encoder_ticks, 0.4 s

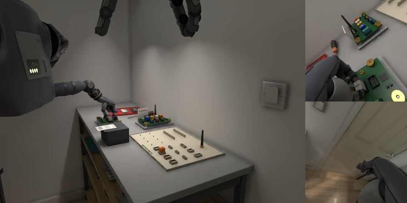R joints 118 73 -77 132 91 -95 58, 399 -272 453, 0 0 -100, 100 0 0, 96, tips 15 -12 123, 21 106 124, 4 106 125, -13 107 122, -28 104 102. L joints -46 29 58 99 67 -54 -23, 208 640 56, 3 0 -100, -92 -39 -3, 6, tips 15 -32 124, 16 -62 125, 7 -45 63, -10 -43 56, -22 -42 51. Torso joints 820. Base. Camera 390 -574 414, 6 97 -21, 100 -6 0
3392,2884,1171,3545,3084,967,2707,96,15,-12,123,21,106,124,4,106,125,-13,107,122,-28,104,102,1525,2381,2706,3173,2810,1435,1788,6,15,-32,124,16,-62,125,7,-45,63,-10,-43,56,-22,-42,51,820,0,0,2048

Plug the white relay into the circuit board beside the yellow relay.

3394,2874,1171,3543,3084,964,2714,96,15,-12,123,21,106,124,4,106,125,-13,107,122,-28,104,102,1534,2380,2691,3148,2812,1444,1771,0,20,-69,105,24,-23,103,7,-45,63,-11,-42,57,-22,-42,50,820,0,0,2048
